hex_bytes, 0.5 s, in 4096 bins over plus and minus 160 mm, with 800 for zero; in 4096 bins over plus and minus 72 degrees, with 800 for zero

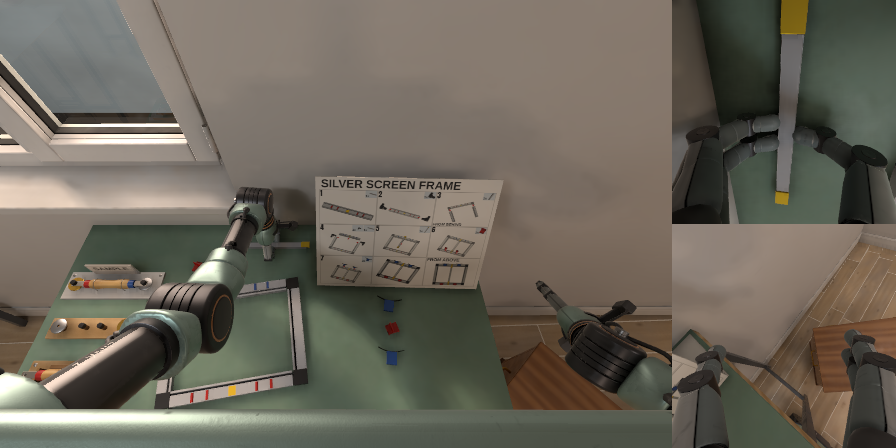R 484 648 212, 46 73 50, 63 13 -77, 126, tips 0 -75 146, 12 74 147, -12 74 147. L -182 801 464, 0 99 10, 0 10 -99, 12, tips 0 17 128, 12 -12 130, -12 -12 130. Base. Head 0 56. Camera 801, 0 83 56, 100 0 0

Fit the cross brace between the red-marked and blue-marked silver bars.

7FF7FC8048008008000008008008008008008008008008007E485771780480684DFFF800800800800800800800800800800800800800800
